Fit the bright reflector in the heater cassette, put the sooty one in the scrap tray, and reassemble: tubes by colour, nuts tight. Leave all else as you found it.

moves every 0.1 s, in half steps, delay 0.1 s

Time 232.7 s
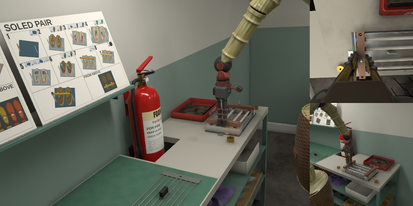C519 R572647592500600500552500586023e631496559

R502504498
hold
hold
R502496500
hold
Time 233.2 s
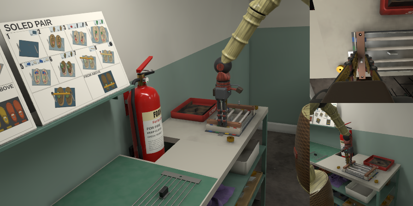C519 R572648592500600500552500585023e630497559

hold
hold
R502496500500500500514
hold
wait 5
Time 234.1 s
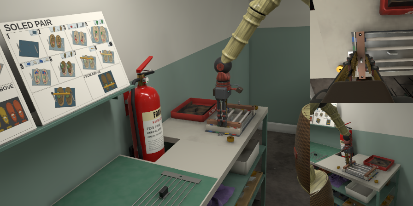C519 R572648592500600500552500585033e630497559

hold
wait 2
R502482500
R502464500500500500490
R502446498
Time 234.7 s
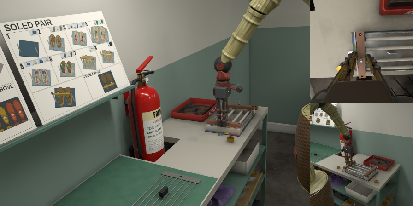C519 R572646592500600500552500585037e631496559

R499444490500498500500
R479448467500492500500
R463462439498484500500
R445480413500474500500
